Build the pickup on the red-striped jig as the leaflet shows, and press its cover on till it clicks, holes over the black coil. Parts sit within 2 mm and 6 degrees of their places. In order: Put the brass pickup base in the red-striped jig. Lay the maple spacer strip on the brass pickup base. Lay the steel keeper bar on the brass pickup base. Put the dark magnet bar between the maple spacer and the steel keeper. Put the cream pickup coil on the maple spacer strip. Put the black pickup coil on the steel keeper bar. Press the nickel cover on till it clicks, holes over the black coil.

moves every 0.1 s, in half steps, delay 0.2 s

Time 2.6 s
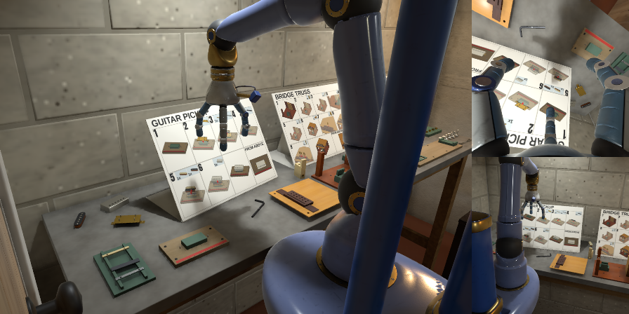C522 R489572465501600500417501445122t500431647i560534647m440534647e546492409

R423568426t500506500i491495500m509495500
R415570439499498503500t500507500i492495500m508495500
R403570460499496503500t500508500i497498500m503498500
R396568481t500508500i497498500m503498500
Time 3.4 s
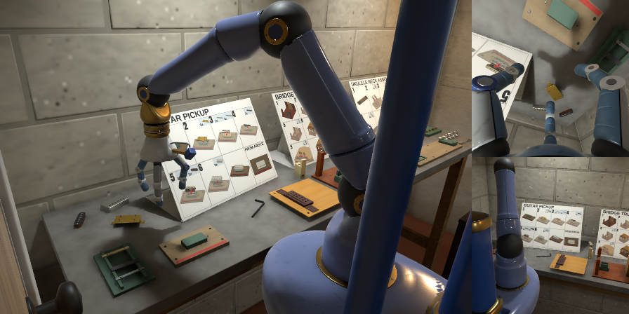C522 R451602445501600500418501442089t500444647i544525647m456525647e520503413

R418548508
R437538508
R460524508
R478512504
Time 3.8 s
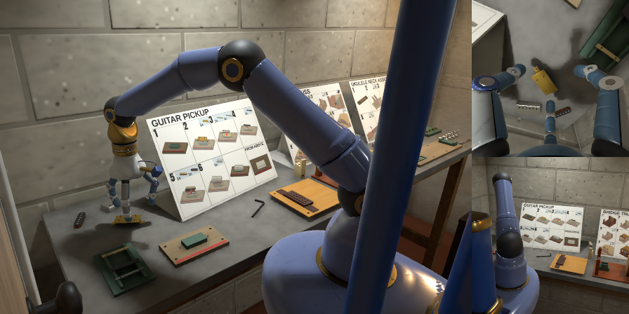C522 R431614446501600500419501441085t500448647i543525647m457525647e502519418

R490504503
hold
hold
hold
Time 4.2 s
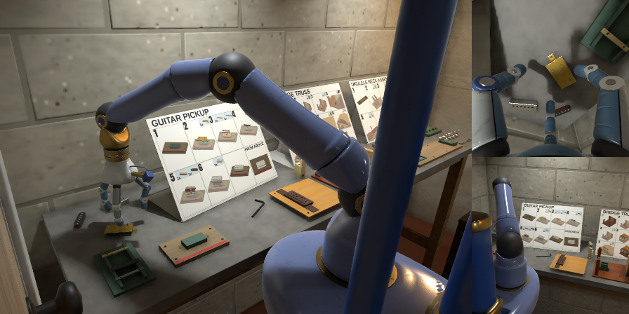C522 R427617447500600500419500441086t500448647i544526647m456526647e497525419

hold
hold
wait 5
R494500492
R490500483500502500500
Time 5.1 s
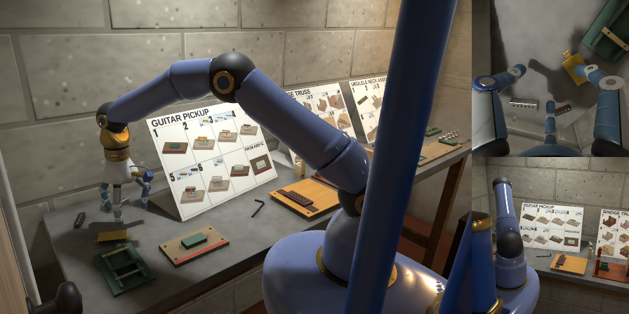C522 R427616447500600500419500441086t500448647i544526647m456526647e497525419

R490500483500520500500
R493498490500542500500
R494500492500562500500
R494500492500574500500
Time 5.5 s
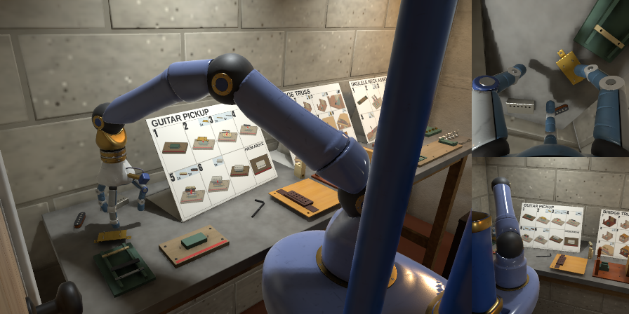C522 R425617444500600500416500446086t500448647i544526647m456526647e496526417

R494500492500578500500
R494500492499576498500
R492500488499562498500
R492500488500542500500
